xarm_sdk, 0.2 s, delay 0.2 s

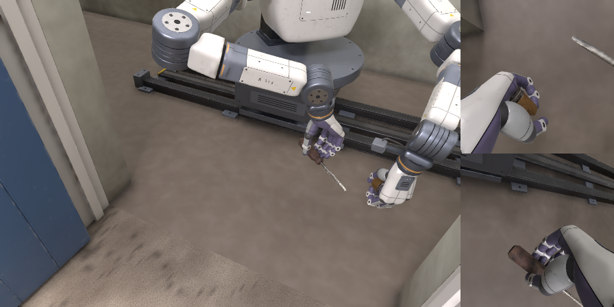R 411 -137 167, 6 -28 -96, -17 94 -29, 20, tips 15 27 125, 20 62 125, 4 61 125, -13 59 122, -28 59 109. L 532 -17 111, -70 9 -71, -67 30 69, 9, tips 15 -30 123, 22 -52 99, 3 -58 116, -12 -51 94, -20 -31 78. Base. Camera 977 -542 746, -71 22 -67, 29 96 1
right.set_servo_cartesian([410.7, -137.3, 166.9, -163.2, 0.5, -169.3])
right.set_gripper_position(173)
right.move_thumb(14.6, 27.1, 124.6)
right.move_index(20.1, 62.3, 125.0)
right.move_middle(3.7, 61.1, 125.1)
right.move_ring(-12.6, 58.7, 122.1)
right.move_little(-27.9, 58.6, 109.1)
left.set_servo_cartesian([531.7, -16.8, 110.7, 136.2, -8.5, -105.9])
left.set_gripper_position(84)
left.move_thumb(14.6, -30.5, 122.8)
left.move_index(21.9, -52.3, 99.1)
left.move_middle(3.2, -57.6, 116.3)
left.move_ring(-11.6, -50.7, 93.8)
left.move_little(-19.8, -30.8, 78.3)
base.move(0.0, 0.0, 0.0)

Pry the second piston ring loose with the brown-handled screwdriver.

right.set_servo_cartesian([411.3, -132.2, 148.0, -165.2, 2.5, -153.9])
right.set_gripper_position(43)
right.move_thumb(14.3, 50.8, 116.7)
right.move_index(20.0, 50.7, 121.0)
right.move_middle(4.1, 54.2, 122.1)
right.move_ring(-12.0, 53.3, 120.2)
right.move_little(-27.8, 58.7, 109.1)
left.set_servo_cartesian([531.7, -16.9, 110.4, 136.3, -8.5, -105.9])
left.set_gripper_position(0)
left.move_thumb(12.1, -37.1, 121.7)
left.move_index(21.7, -51.5, 98.2)
left.move_middle(3.3, -56.6, 116.0)
left.move_ring(-11.3, -47.7, 90.8)
left.move_little(-16.7, -31.9, 79.2)
